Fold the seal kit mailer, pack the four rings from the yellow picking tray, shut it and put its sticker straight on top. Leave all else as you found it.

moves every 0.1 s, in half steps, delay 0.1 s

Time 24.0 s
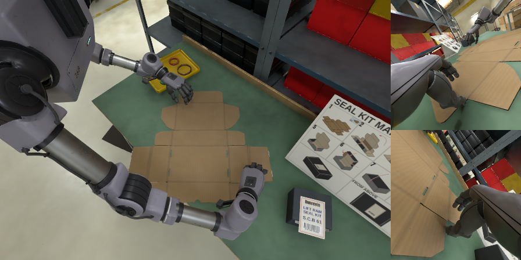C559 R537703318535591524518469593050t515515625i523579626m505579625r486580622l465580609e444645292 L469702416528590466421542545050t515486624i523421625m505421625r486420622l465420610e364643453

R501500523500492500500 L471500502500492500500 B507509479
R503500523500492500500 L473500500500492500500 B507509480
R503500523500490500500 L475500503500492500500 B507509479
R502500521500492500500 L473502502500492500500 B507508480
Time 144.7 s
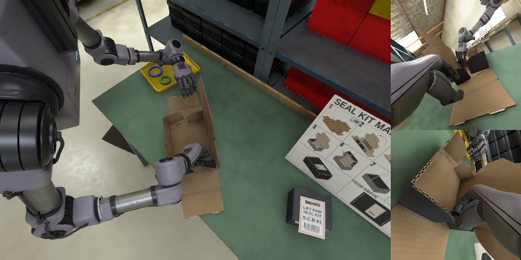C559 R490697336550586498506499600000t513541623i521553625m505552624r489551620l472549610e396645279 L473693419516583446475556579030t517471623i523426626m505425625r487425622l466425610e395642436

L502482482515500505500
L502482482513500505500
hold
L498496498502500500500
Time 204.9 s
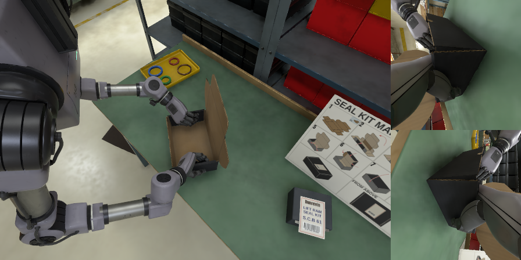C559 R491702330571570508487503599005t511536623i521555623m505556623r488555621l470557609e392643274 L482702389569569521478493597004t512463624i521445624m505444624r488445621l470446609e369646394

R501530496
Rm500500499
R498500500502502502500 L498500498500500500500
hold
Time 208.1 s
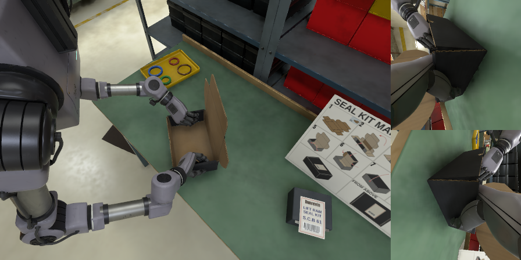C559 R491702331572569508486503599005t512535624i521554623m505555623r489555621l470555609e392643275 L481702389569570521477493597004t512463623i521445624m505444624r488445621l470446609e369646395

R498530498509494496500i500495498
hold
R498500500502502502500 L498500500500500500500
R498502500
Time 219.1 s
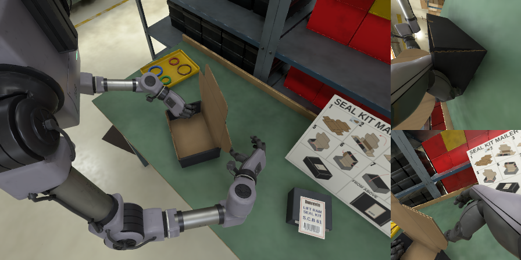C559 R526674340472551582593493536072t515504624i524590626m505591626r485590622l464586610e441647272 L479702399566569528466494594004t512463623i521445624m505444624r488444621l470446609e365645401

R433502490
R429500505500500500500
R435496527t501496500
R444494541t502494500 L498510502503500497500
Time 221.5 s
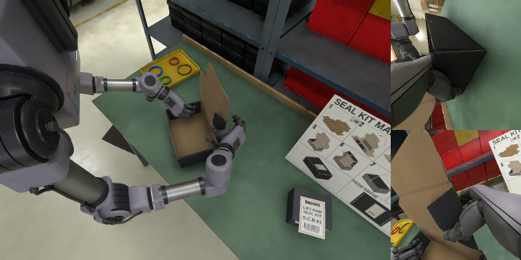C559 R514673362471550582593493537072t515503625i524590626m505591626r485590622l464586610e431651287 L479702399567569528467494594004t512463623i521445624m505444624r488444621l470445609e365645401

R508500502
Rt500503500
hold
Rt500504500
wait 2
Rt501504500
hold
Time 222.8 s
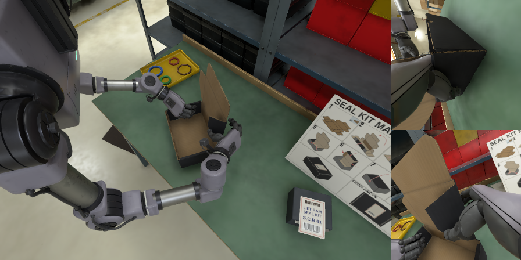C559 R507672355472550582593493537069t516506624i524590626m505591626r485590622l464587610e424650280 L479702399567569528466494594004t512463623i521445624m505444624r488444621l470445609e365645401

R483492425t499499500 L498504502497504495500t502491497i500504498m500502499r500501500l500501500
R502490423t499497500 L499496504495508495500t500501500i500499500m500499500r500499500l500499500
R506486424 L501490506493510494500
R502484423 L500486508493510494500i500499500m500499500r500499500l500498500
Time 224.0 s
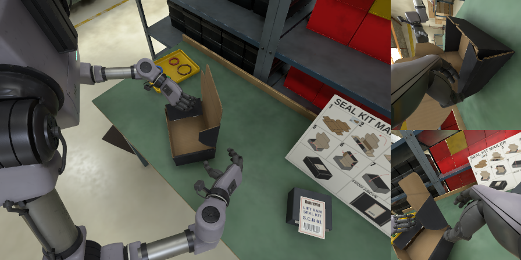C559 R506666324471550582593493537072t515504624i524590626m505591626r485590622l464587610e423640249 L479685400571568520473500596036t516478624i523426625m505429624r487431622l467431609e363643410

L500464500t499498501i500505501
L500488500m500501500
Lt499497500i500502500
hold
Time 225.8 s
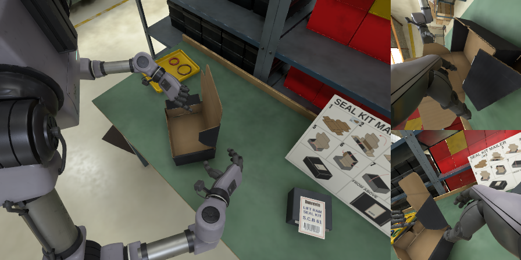C559 R505666324471550582593493537072t515504624i524590626m505591626r485590622l464587610e422640249 L478679400571567520473500596072t515512623i526395625m505456575r489460566l473462560e361642414

B465485501
B454480502
B450478502
B453479502
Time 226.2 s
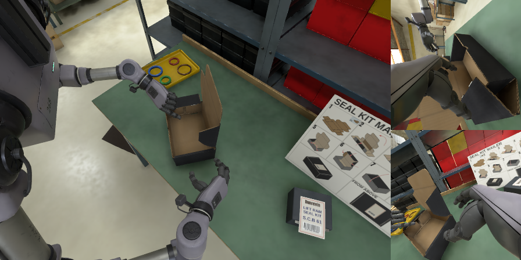C559 R489666312471550581592493537072t515504624i524590626m505591626r485590622l464587610e407640237 L462679388571568520473500596072t515512623i526395625m505456575r489460566l473462560e345642402

B460482501
R502500500 B472488501
B486494500
hold
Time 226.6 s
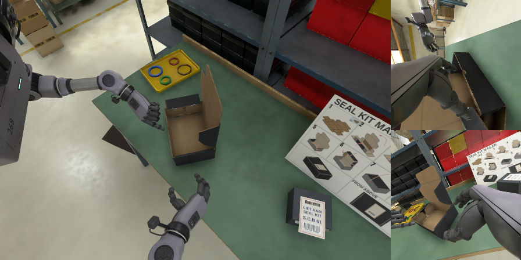C559 R477666303471550581592493538072t515504624i524590626m505591626r485590622l464587610e396640228 L450679379571568520472500596072t515512623i526395625m505456575r489460566l473462560e333642392

hold
hold
hold
hold
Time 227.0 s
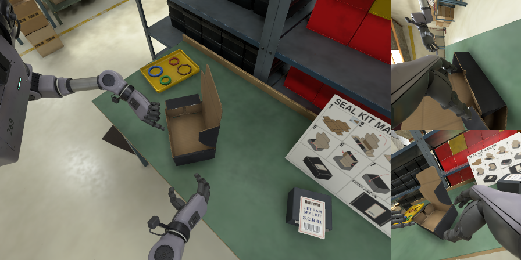C559 R478666303471550581592493538072t515504624i524590626m505591626r485590622l464587610e396640228 L451679379571568520472500596072t515512623i526395625m505456575r489460566l473462560e334642393

hold
R516498510493494494500t500501500r500499500l500501500 L505500534493488505500t500495501i500501500
R530496521484488490500t500505500i500497500m500496500r500496500l500498500 L510500566486476509500t500491502i499504501
R538494531480488488500t500508500i499494500m500493500r501492500l501495500 L515498583483472511500t500488501i499507501
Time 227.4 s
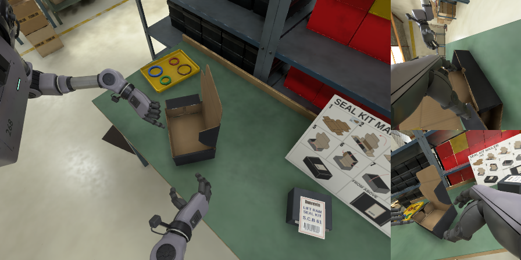C559 R482666305469556577590492542070t515505624i524590626m505590626r485589622l464586610e401641230 L452679386566571523464504593066t515508624i526397625m505456575r489460566l473462560e335640400

R535494526480488488500t500510500i499491500m500490500r501490500l502491499 L514500579483470513500t500488500i499509500
R534494522480486488500t500511500i499489500m500489500r501489500l502491499 L510502578483470513500t500489495i499510500
R534494522482486488500t500511500i499489500m500488500r501489500l502491499 L511500580483470511500t500490491i499510497
R521498515t500510500i499489500m500488500r501490500l501496500 L512500578483472511500t500490487i499510492
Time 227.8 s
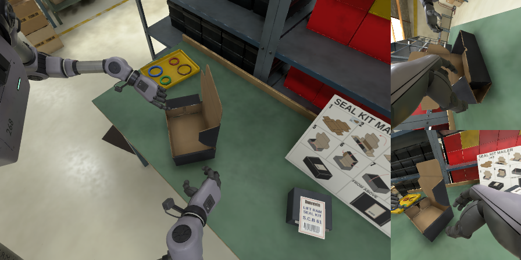C559 R488665309468568566586490551049t515515624i523579626m505579626r486578622l466576609e409643234 L454679402555579526446511583048t515495622i525408626m505456575r489460566l473462560e337636413

R505500505497498497500t500504500i500495500m500494500r500495500l501495500 L512502578483472511500t500490488i499511488
Rt500502500i500495500m500496500r500497500 L512502578483470511500t500490492i499510487
Rt500499500 L512500578483472511500t500489496i499510491
Rt501507499i500494499m500497499 L512500578483472513500i499510496
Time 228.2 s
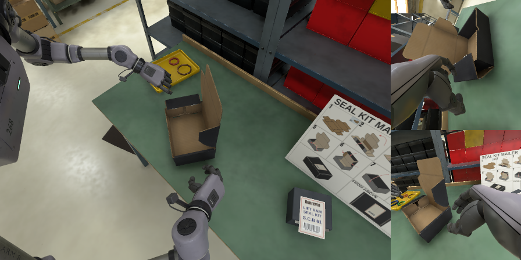C559 R490665311468570564584490553033t515522624i523570626m505570626r487570622l467571609e412643237 L456680421541588525426516566025t515480609i524424611m505456575r489460566l473462560e342629428

Rt500501500i500499500m500500499r500499500 L511500580483470513500i499509499
Rt500502500 L512502578483472511500i499505500
Rm500501500 L512502578483472511500i499503500
L512502578485472511500
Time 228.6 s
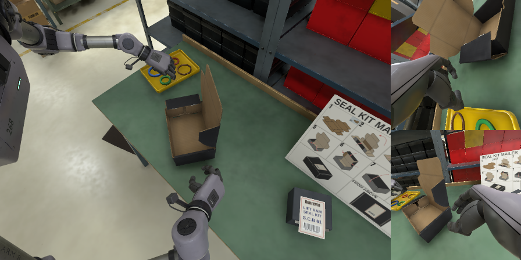C559 R490665311468570564584490553030t515524624i522569626m505570625r487570622l467570609e412643237 L458680438528594519413516546016t515475608i523432610m505456575r489460566l473462560e348625435

L511502580485470511500t500499500
L512500578483470511500t501500500i500503499m500500499
L511502580483472513500t501495498i500507497m500500497r500500498l500500498
L511502580485472513500t500499500i500501500m500501500r500501500l500501500
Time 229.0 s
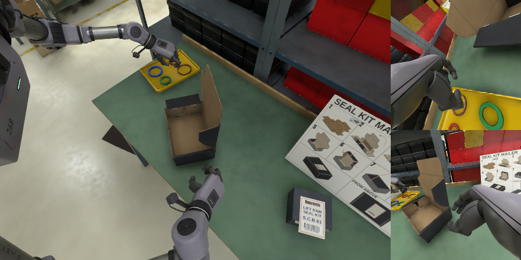C559 R490665311468570564584490553030t515524624i522569626m505570625r487570622l467570609e412643237 L460681456515598511404512524013t516474608i522436609m505456574r489460566l473462559e355623439

L513502583485470511500i500498501m500500501r500500501l500500501
L511502580485472511500r500500501l500500501
L511502574485474511500
L506500546491484506500
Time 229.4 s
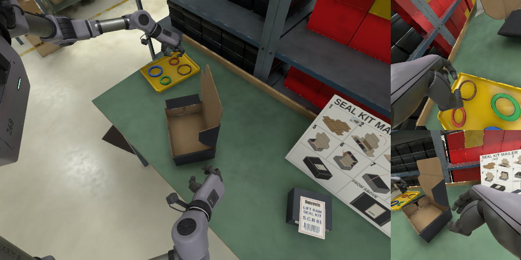C559 R490665311468570564584490553030t515524624i522569626m505569625r487570622l467570609e412643237 L463681473505600501400505501013t516474608i523434610m505456574r489460566l473462560e366622442

L503500515498494502500
R498500498
L500500498502500500500
hold
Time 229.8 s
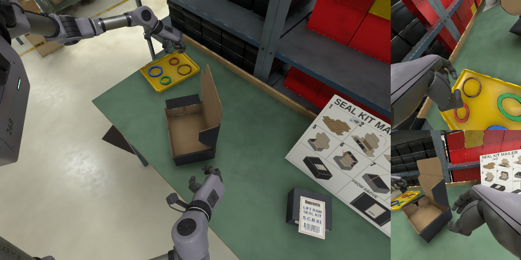C559 R490665310468570564584490553030t515524624i522569626m505569625r487570622l467570609e412643237 L463681475504600500400504498014t516474608i523434610m505456575r489460566l473462560e367621442

hold
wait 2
R502500502
hold
L502500500
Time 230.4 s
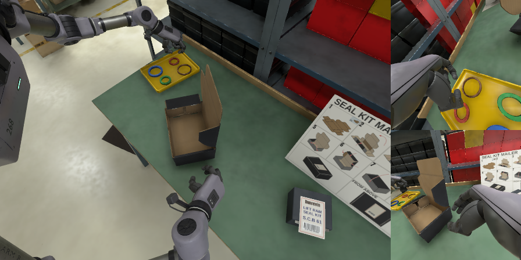C559 R490665311468570564584490553030t515524624i522569626m505569625r487570622l467570609e412643237 L463681475504600500400504499014t516474608i523434610m505456575r489460566l473462560e367621442

hold
hold
Lt500501501i500498502
Lt500506508i501491510m500499511r500501505l500500501
Lt499520515i502476516m500486534r500499524l501503514
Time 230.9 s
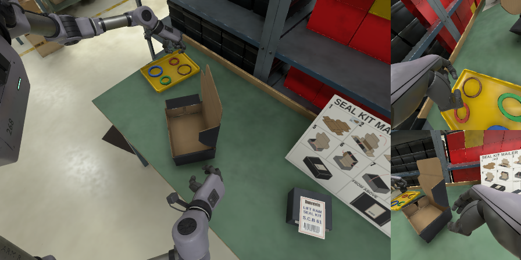C559 R490665311468570564584490553030t515524624i522569626m505569625r487570622l467570609e412643237 L463681475504600500400504499017t515475610i523431613m505457576r489460567l473462560e367621442

Lt500528515i503469513m500463547r499473550l499490539
Lt500531507i502472504m500443538r496446551l492458547
Li501486499m500457518r495436530l487436530
Li501493498m500475503r496456507l489449508
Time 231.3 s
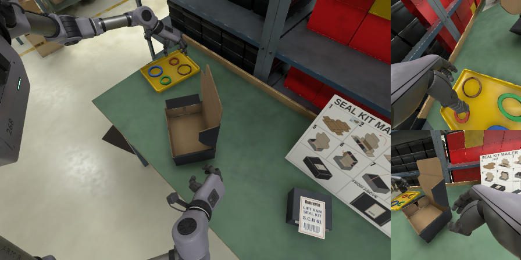C559 R490665311468570564584490553030t515524624i522569626m505569625r487570622l467570609e412643237 L463681475504600500400504499084t515505625i525399625m505413625r487426622l469441606e367621442

Lt500504499m500487500l495475496
Lm500491500r499493499l498491496
Lr500497499l499494497
hold
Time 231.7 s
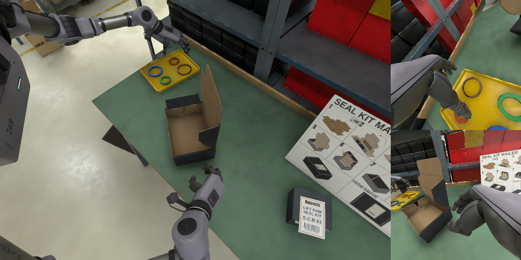C559 R490665311468570564584490553030t515524624i522569626m505569625r487570622l467570609e412643237 L463681475504600500400504499096t515512623i526394624m505394626r484394622l461401605e367621442

hold
R491504506496490491500 L501496476499514494500t500494501i499507501m500502499r500502500l501503502
R479508514492480482500 L504490452496528489500t500491501i499509501m500506500r501506500l501506503
R474510517489476477500 L504490444495534487500i499508501m500509500r501509500l502508504
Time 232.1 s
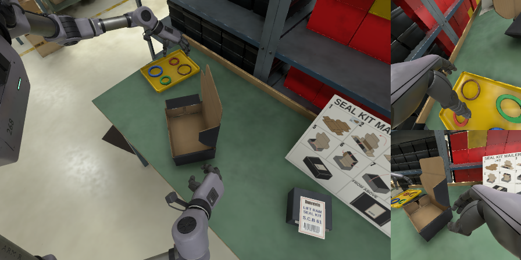C559 R488666312469574559579486559030t515524624i522569626m505569625r487570622l467570609e412644239 L464680469508600498401508509094t515507624i525400625m505396625r484396622l461401605e366622441

R476510515489476477500 L504490444495534487500t500494500i499506500m500511500r501511500l502507503
R476510515490476479500 L506490444495534485500t500494500i499506500m500505500r501506500l500502501
R474510517490474479500 L506490442495534485500m500505500r501506500l500502501
R476510515489476477500 L504490444497532487500t500495500m500502500r500503500l500501501
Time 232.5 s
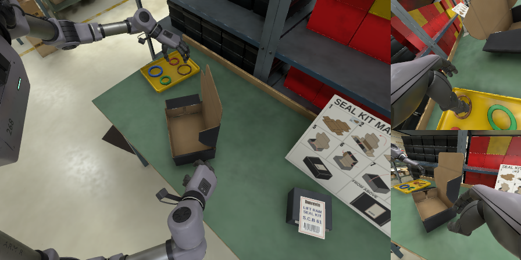C559 R482669315472584547564480574030t515524624i522569626m505569625r487570622l467570609e411646242 L465678457518598492408520534078t515499624i525408625m505405625r485406621l462406607e365625439

R476510515489476477500 L506488444497534487500t500499500m500503500
R474510515489474477500 L506488444495534487500
R476510515490476479500 L507490446495532487500
R478510518490476479500 L506490444495534487500
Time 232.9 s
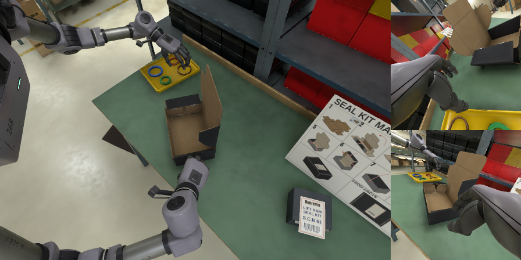C559 R477672318480591535545477586030t515524624i522569626m505569625r487570622l467570609e408647247 L467675444525595484422530555075t515498624i525409625m505408625r485408621l463408608e367628435

R478510518490476479500 L506490444495534487500
R481510521490476478500 L507490446495532487500
R484512525489476477500 L506490444495534487500
R490512528488476479500 L505490446497534487500
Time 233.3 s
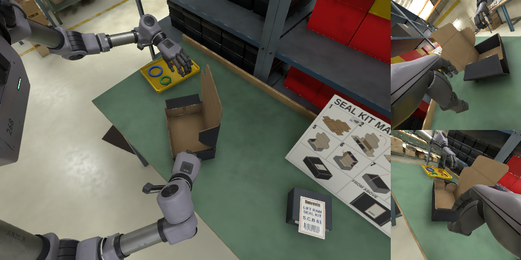C559 R473674322490596525525478594030t515524624i522569626m505569625r487570622l467570609e406649254 L468673431530592474442539571075t515498624i525409625m505408625r485408621l463408608e372632431

R495512534490476479500 L508488444495534487500
R498514536490476478500 L507490446495532487500
R500516539489476477500 L508490444497534487500
R500516537490476479500 L507490448497532487500
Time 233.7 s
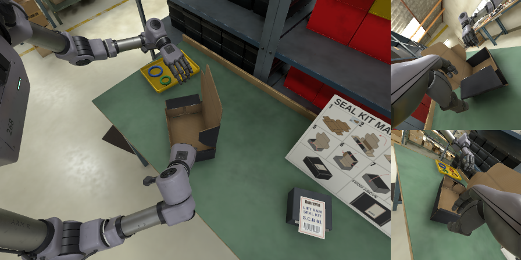C559 R473678330503599516503484599030t515524624i522569626m505569625r487570622l467570609e405651266 L470671419531588463467546582075t515498624i525409625m505408625r485408621l463408608e379635426

R502516537490476479500 L506490454496528489500
R501518533489476477500 L502494472497516495500
R500522529490478479500 L502498492
R503540523495486487500
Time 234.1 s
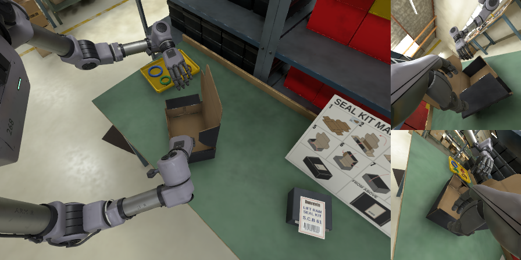C559 R474682337517598510484493598030t515524624i522569626m505569625r487570622l467570609e403650277 L470669412530585458480549585075t515498624i525409625m505408625r485408621l463408608e384636423

R508556518497494493500 L500500500500500500500
R508556510
R507542504
R504524499
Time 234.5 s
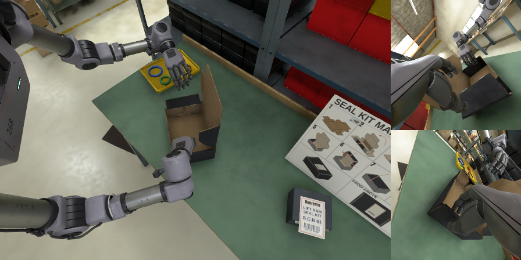C559 R476693340520598509481495598030t515524624i522569626m505569625r487570622l467570609e404650279 L470669412530585458480549585075t515498624i525409625m505408625r485408621l463408608e384636423

hold
hold
Rt500502500i500497500m500499500r500498500l500498500
R500500500t500505500i499494500m500496500r500495500l501495500
hold
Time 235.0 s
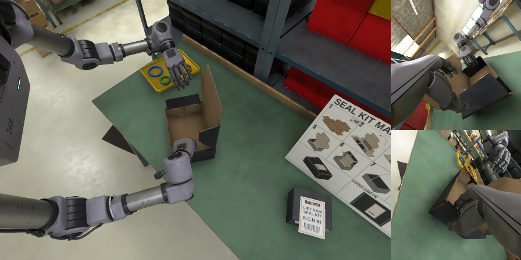C559 R476694340520598509481495598028t515525624i522568626m505569625r487569622l467570609e404650278 L470669412530585458480549585075t515498624i525409625m505408625r485408621l463408608e384636423

Rt500504500i499493499m500495500r500495500l501496500
Rt500504500i499493499m500495500r500495500l501496500
Rt500504500r500495500l501496500
Rt500504500i500496500m500495500r500495500l501496500
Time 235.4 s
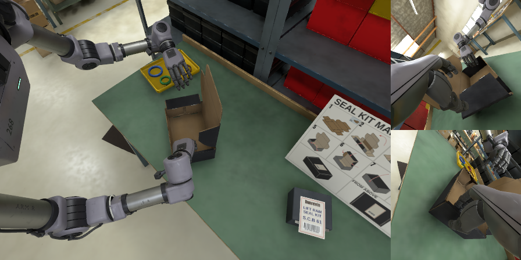C559 R476694340520598509481495598016t515531624i522559625m505563625r488562622l468564609e404650278 L470669412530585458480549585075t515498624i525409625m505408625r485408621l463408608e384636423

Rt500504500i500496500m500495500r500495500l501496500
Rt500504500i500500501m500495500r500495500l501496500
Rt500504500i500501500m500495500r500495500l501496500
Rt500499500m500495500r500499500l501496500
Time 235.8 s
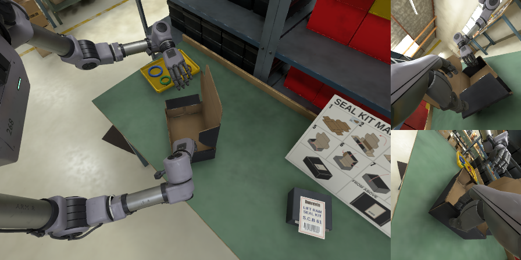C559 R476694340520598509481495598008t515534625i521558626m505557625r488557622l470558609e404650278 L470669412530585458480549585075t515498624i525409625m505408625r485408621l463408608e384636423

Rt500507498i500495498m500499499r500498499l501495500
Rt502520492i499488496m500496497r500496498l501495500
Rt504532485i499483493m500494496r500495498
Rt505535483i499483493m500492496l500497499
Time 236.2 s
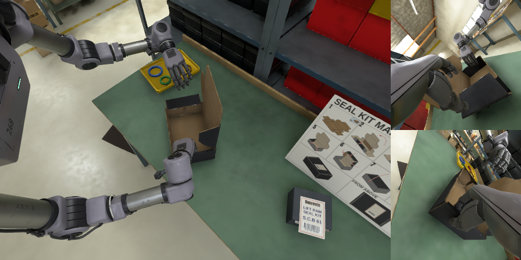C559 R476694340520598509481495598005t515536624i521555625m505556625r488555622l470554610e404650278 L470669412530585458480549585075t515498624i525409625m505408625r485408621l463408608e384636423

R500504500t504533484i499482492l500497499
R500506500l500497499
R500506500l500499500
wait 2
Rl500498499 L508528500496504499500t500503500i500497500m500498500r500497500l500498499
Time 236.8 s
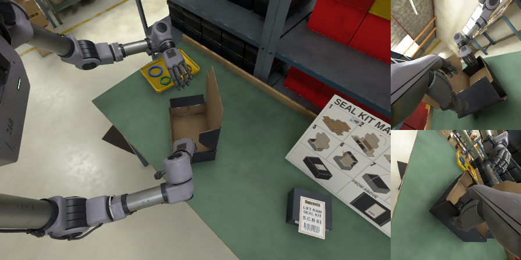C559 R476694340520598509481495598004t515537624i521556625m505556625r489555621l471554609e404650278 L470669412530585458480549585075t515498624i525409625m505408625r485408621l463408608e384636423

L515556497494506499500t500505500i500495500m500495500r500495500l499496499
L518564494493508496500t500505500
Ri498481491l499499500 L517562496495508497500m500497500
L519564496494508499500
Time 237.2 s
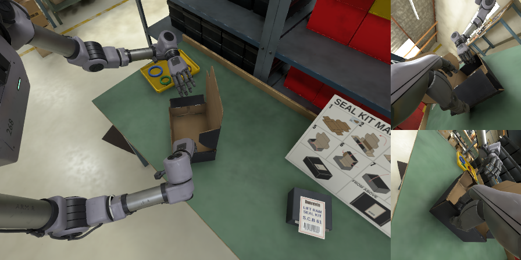C559 R476694340520598509481495598004t515537624i521556625m505556625r489555621l471554609e404650278 L474682411529582451486554583084t515503624i525404625m505403625r485403621l462406607e395635420

L518560494494506499500t500499500m500501500r500501500l500499500
Rl499498499 L510536480496504499500
Rt504531485l499498499 L507516467498502502500t500498500i500502500m500502500r500502500l500501500
Rl499498499 L504506464499500504500t500496500i500503500m500501500l500501500
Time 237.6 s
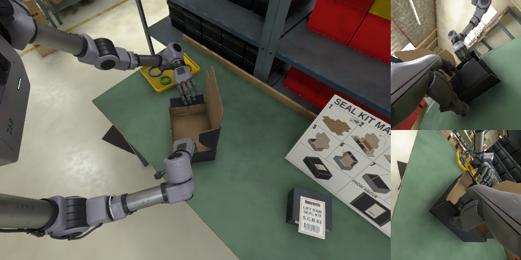C559 R476694340520598509481495598004t515537624i521556625m505556625r489555621l471554609e404650278 L476690407528580447490558581083t515502624i525404625m505404625r485404621l462406607e405632418

Rl499499500 L505502468499500504500t500498500i500502500m500502500r500502500l500499500
Rl499500500 L503500478499502506500t500498500i500501500m500501500r500503500l500501501
Rl499500500 L503496484499504506500t500491501i500505501m500503500r501506500l501504502
Rl499499500 L503496486497504505500t501477500i499512501m500506500l501506502
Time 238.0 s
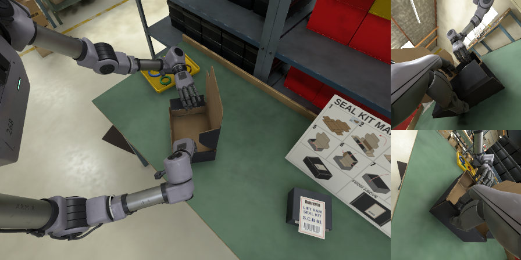C559 R476694340520598509481495598004t515537624i521556625m505556625r489555621l470554609e404650278 L477691401525580446488558581079t515500624i525406625m505406625r485407621l462406607e404634415

Rl499499500 L503498486499504506500t501472499i499514501m500507500
Rl499499500 L503498484501506506500t502466495i499517499m500509499
Rl499499500 L501498484503506505500
Rl498499500 L501500484503506505500t499517500i501495499m500503500r500504500l501503500
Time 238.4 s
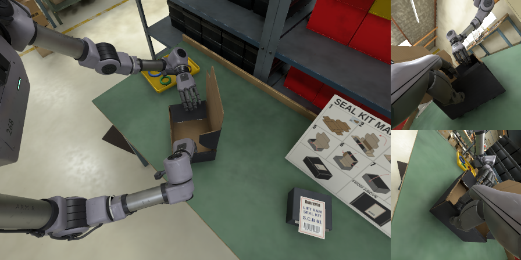C559 R476694339520598509481495598004t515537624i521555625m505555624r489554621l470554609e404650278 L478690398519581445489558581040t515474624i523424626m505414625r485411621l463412609e406634413

L502502480503506505500t500517501i500496500m500506501r501510500l502509500
R500506502 L504508482512508501500t501520500i501493500m500502501r501506500l501506500
L504512493522506494500t501505500i500501500m500501500r500501500l500501500
L503514497524504491500m500502500r500501500l500501500
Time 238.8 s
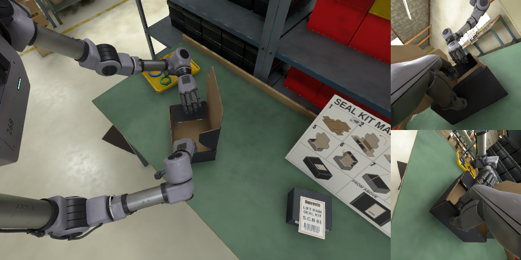C559 R476694340520598509481495598004t515537624i521555625m505555624r489554621l470554609e404650278 L478692396516587453493549587060t515494624i524419625m505419625r486418621l465418609e406635412

L503516497525502487500t500491500i500503500m500502500r500504500l501505500
L504516499526498483500t500488500i500504500m500503500r501508500l502507500
L502514500527496479500
L502512500525494477500t500490500i500506500m500503500r500505500l501504500
